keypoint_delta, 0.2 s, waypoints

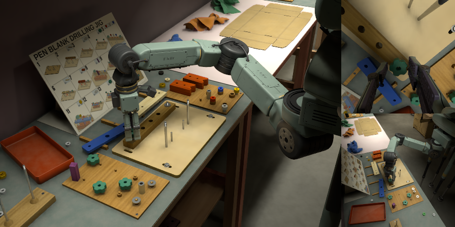R -145 754 1034, 0 100 0, 24 0 -97, 45. Base. Camera 1668, -2 56 83, 100 3 0

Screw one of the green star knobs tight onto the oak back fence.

R500500500509500461490500539
